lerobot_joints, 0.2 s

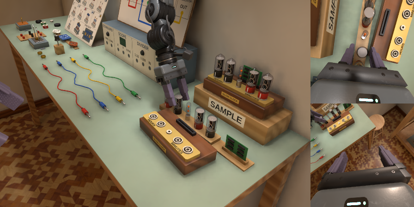R joints 15 38 -43 123 -57 -38 -123, 357 -27 1132, 26 59 -76, 90 -43 -2, 94. L joints -7 77 -71 101 18 -21 -101, 239 459 929, 48 0 -88, 0 -100 0, 47. Torso joints 700. Base. Camera 776 -32 1381, -68 50 -54, 59 81 0
{"right_j1.pos": 14.7, "right_j2.pos": 37.8, "right_j3.pos": -42.9, "right_j4.pos": 123.4, "right_j5.pos": -56.8, "right_j6.pos": -37.9, "right_j7.pos": -122.7, "right_grip.pos": 100, "left_j1.pos": -6.5, "left_j2.pos": 77.3, "left_j3.pos": -71.4, "left_j4.pos": 101.3, "left_j5.pos": 18.5, "left_j6.pos": -21.3, "left_j7.pos": -100.9, "left_grip.pos": 50, "t1.pos": 699.8, "forward.pos": 0.0, "left.pos": 0.0, "turn_left.pos": 0.0}

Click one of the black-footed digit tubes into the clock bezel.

{"right_j1.pos": 14.6, "right_j2.pos": 37.8, "right_j3.pos": -42.9, "right_j4.pos": 123.4, "right_j5.pos": -56.8, "right_j6.pos": -37.8, "right_j7.pos": -122.7, "right_grip.pos": 100, "left_j1.pos": -6.5, "left_j2.pos": 77.2, "left_j3.pos": -71.4, "left_j4.pos": 101.3, "left_j5.pos": 18.5, "left_j6.pos": -21.3, "left_j7.pos": -100.9, "left_grip.pos": 7, "t1.pos": 699.8, "forward.pos": 0.0, "left.pos": 0.0, "turn_left.pos": 0.0}
